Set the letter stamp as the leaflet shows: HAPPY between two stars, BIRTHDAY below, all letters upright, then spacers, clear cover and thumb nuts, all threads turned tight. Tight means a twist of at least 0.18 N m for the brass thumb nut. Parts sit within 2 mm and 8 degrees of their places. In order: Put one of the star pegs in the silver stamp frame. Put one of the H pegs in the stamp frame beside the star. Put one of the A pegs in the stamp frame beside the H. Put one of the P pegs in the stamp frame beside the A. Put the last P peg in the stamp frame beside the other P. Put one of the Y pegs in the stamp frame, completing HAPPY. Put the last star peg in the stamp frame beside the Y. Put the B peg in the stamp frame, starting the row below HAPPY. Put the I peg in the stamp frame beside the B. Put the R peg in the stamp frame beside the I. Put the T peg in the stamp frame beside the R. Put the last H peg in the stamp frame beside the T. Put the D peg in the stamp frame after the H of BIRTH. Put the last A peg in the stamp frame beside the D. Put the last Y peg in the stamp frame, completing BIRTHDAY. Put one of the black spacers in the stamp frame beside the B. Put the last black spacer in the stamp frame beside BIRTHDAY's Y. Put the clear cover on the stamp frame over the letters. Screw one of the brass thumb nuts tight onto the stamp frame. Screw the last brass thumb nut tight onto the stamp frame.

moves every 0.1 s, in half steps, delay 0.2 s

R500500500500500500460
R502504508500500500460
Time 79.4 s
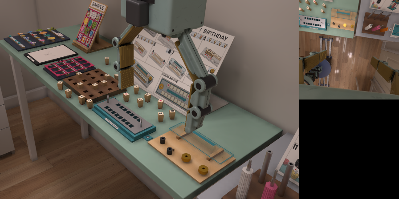C531 R507576379500600500566500425176e408426382

R502508518500500500460
R503516538500498500500
R504524562
R507532584500494500500
R509536598500490500460
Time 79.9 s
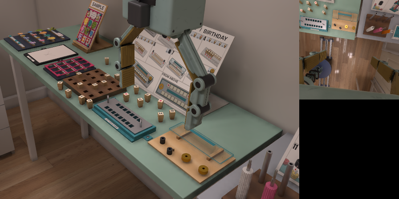C531 R507578385500600500566500425173e410427385

R510540604500486500460
R509542606502484498460
R509540606502484498460
R509540606502484500460
R511542606504484499460
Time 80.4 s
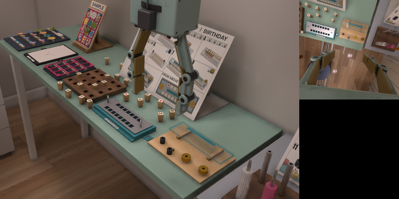C531 R509589413500600499575500433114e415433400

R508542604504484497460
R511540606504482497460
R511542608504482499460
R511542606504484499500
R509540606504484497500
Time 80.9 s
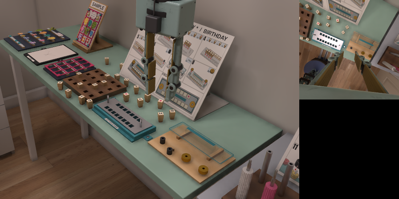C531 R511599439499600499583500445049e421443417

R509540606502484498500
R509542606502484498500
R510544602504484497500
R509544598504488497500
R507550578504492497500
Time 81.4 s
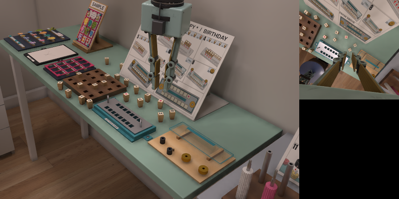C531 R514612472499600498592500460024e426456435

R506556552
R505550524505498497500
R502538508
R500522500
R502512498
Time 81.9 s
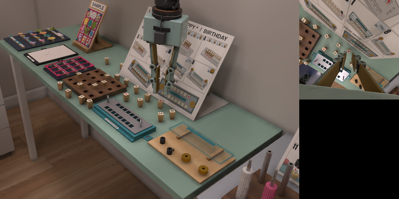C531 R515626487499600499594500465024e430469448

R502506498
R500502498500500500500
hold
hold
R500502500
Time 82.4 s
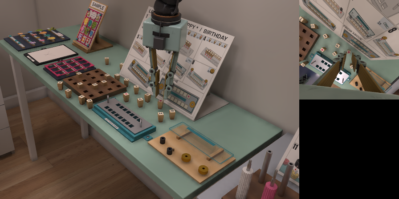C531 R515628487500600500594500465024e431471447

R499510504
R498518509
R499526506
R500530502
R500526500
R500516500
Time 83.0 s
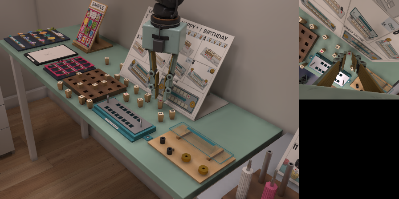C531 R514632488500600500594500465024e432473449

R500506500
hold
hold
hold
R500500500500500500489
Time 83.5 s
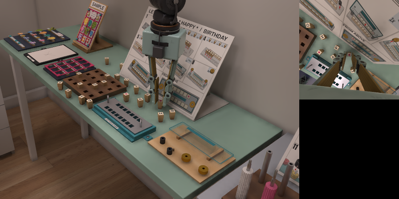C531 R515636488500600500594500465024e433476449

hold
hold
hold
R500494500
R500482500500500500495
R498462498500496500500
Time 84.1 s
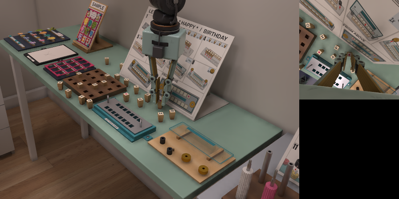C531 R515636488500600500594500465016e433476449

R491442498500490500500
R471440496500472500500
R444456493500448502500
R425480490498430502500
R418494490498424502500
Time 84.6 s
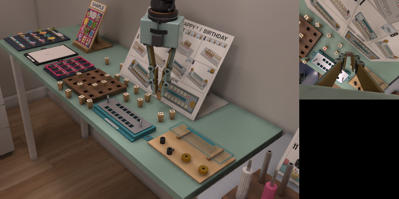C531 R512624488501600500597499476016e428466447

R418500490498424502500
R418500488497426505500
R424502489497436505500
R435506490499454504500
R456514492499472504500
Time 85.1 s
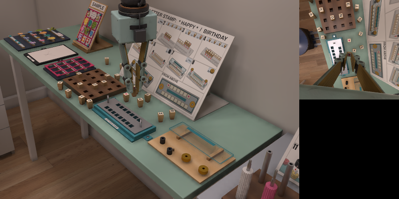C531 R492622485502600501592498538016e417451447

R477522496499486504500
R494522501
R498516500
R500506500
R500502500
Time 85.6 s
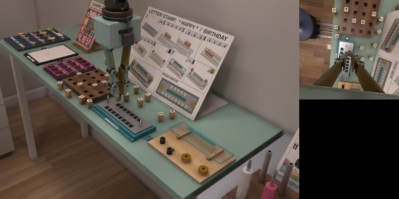C531 R479626483500600500575500566016e415449448

hold
hold
hold
R500512500
R500524500
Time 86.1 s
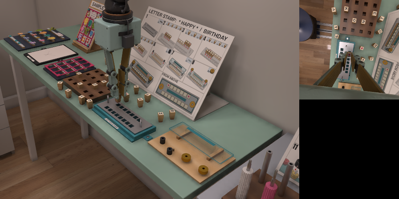C531 R479627483500600500575500566016e415450448

R502530500
R500526500
R500520500
R500512500
R500504500
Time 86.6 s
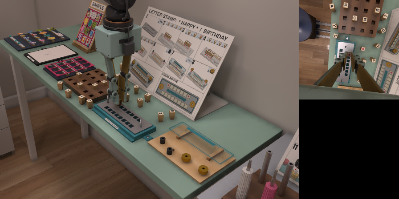C531 R479633483500600500575500566016e418453449

hold
hold
R500502500500500500510
R500502500500500500508
hold
hold
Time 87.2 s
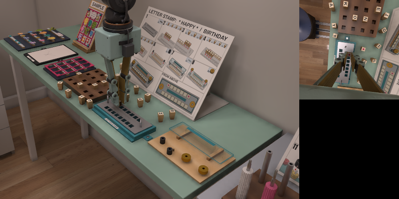C531 R479634483500600500576500566016e418454449

R500492500
R500480500
R507468513500508500500
R518464539500520500500
R534474567500536500500
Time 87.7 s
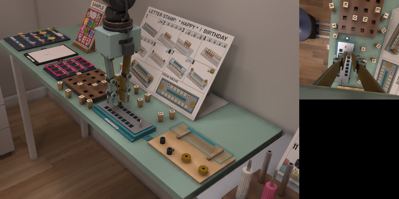C531 R479633483500600500576500566024e417453449

R546490589500552500500
R547500593500556500500
R541502584500546500500
R533504563502530498500
R520512541504516497500
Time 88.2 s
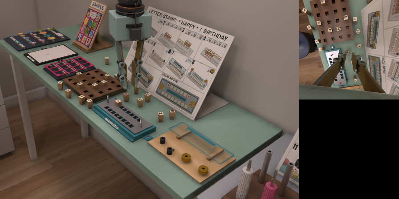C531 R488626501499600499594501533024e417459458

R510514518
R505512505
R502510502
R500504500
hold
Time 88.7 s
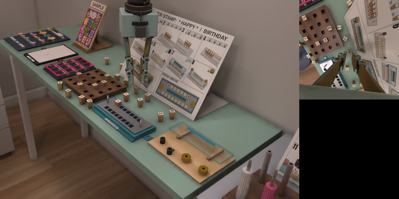C531 R493628511499600499598501519024e419466463

hold
hold
R500510500
R500520500
R500528500
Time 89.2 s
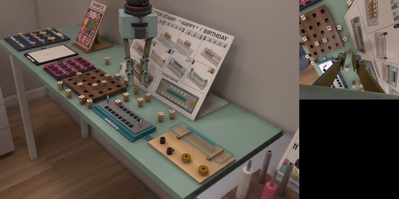C531 R493629511500600500598500519024e419466463

R500526500
R500520502
R500512500
R500504500
hold
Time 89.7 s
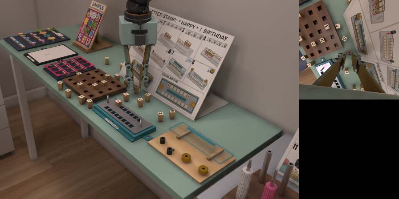C531 R493635511500600500598500519024e421470464

hold
R500500500500500500489
hold
hold
hold
hold
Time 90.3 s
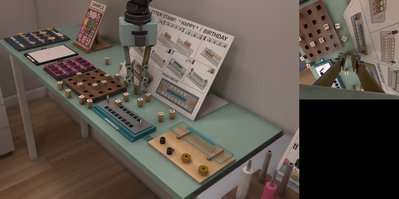C531 R493636511500600500598500519016e421470464

hold
R500494500500500500495
R500482500
R497462495500498500500
R496440489498494500500
R489438464498482500500
R477458427498464502500
